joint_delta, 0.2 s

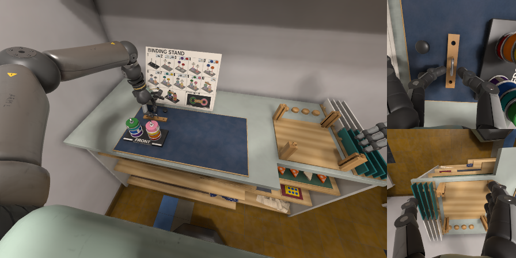R joints -20 129 12 96 -73 35 23, 472 -504 240, 0 0 -100, 0 100 0, 126, tips 0 -75 145, 23 74 147, 0 74 147, -23 74 147. L joints 100 39 -116 64 -70 25 116, 639 336 59, 0 -18 -98, -100 1 0, 19, tips 0 20 145, 23 -103 129, 0 -17 147, -23 -101 130. Torso joints 674. Base. Head 12 50. Camera 130 15 596, 63 13 -77, 20 -98 0

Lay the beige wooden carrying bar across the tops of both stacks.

R501500500500500500500500 L485500503498512493501491t500495500i500500500m500505500r500498499 B500500500 E500500
